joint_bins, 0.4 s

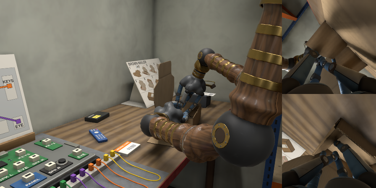R joints -55 26 72 96 -14 -83 -131, 730 -211 65, 39 6 -92, -32 94 -8, 0, tips 0 27 160, 31 5 189, -1 36 190, -32 3 190. L joints 72 11 -92 80 99 -48 -97, 637 -67 70, 40 -91 -14, -5 13 -99, 0, tips 0 -28 161, 31 -5 189, -1 -36 190, -32 -3 189. Torso joints 446. Base. Camera -68 725 401, 75 -62 -22, -63 -78 1

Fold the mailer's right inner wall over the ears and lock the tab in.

152 145 98 98 76 104 115 0 128 129 127 128 127 129 128 128 128 128 128 128 127 128 129 127 128 128 127 0 128 128 128 127 128 128 128 128 128 128 128 128 129 128 128 128
